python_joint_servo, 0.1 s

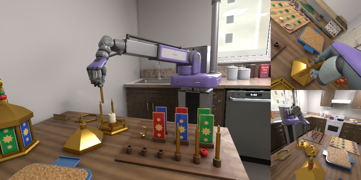R joints 17 98 208 23 -69 -39, 801 -151 1108, 0 1 -100, 94 33 0, 0, tips 15 40 121, 21 61 123, 5 50 122, -12 52 119, -28 53 107. Torso joints 711. Base. Camera 1231 412 1200, -76 -62 -19, -62 78 -6
arm.servo_j([0.303, 1.713, 0.208, 0.403, -1.198, -0.689])
arm.gripper.move(0.000)
arm.move_thumb(0.015, 0.040, 0.121)
arm.move_index(0.021, 0.061, 0.123)
arm.move_middle(0.005, 0.050, 0.122)
arm.move_ring(-0.012, 0.052, 0.119)
arm.move_little(-0.028, 0.053, 0.107)
torso.move(0.711)
base.move(0.000, 0.000, 0.000)

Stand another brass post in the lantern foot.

arm.servo_j([0.356, 1.716, 0.220, 0.430, -1.233, -0.761])
arm.move_thumb(0.017, 0.049, 0.117)
arm.move_index(0.020, 0.054, 0.121)
arm.move_middle(0.004, 0.049, 0.121)
arm.move_ring(-0.013, 0.052, 0.119)
